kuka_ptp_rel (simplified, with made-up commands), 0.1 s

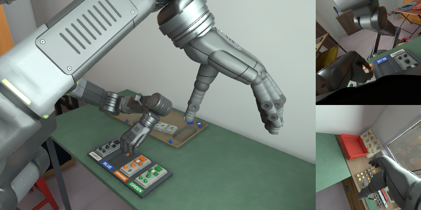R joints 119 32 -78 75 -101 93 -138, 581 -179 472, 0 0 -100, 100 0 0, 96, tips 15 -12 123, 21 106 124, 4 106 125, -13 107 122, -28 104 102. L joints 32 42 -30 109 97 -116 -66, 287 220 81, -25 13 -96, 58 81 -4, 0, tips 16 -36 124, 16 -57 125, 7 -45 63, -10 -43 56, -22 -42 50. Torso joints 253. Base. Camera 529 -522 661, -14 88 -45, 99 14 -3

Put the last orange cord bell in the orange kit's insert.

R: PTP_REL {A1 -0.04, A2 0.05, A3 -0.01, A4 0.12, A5 -0.01, A6 -0.02, A7 0.06}
L: PTP_REL {A1 3.51, A2 -1.43, A3 -5.82, A4 -2.12, A5 -0.09, A6 0.72, A7 -2.25}
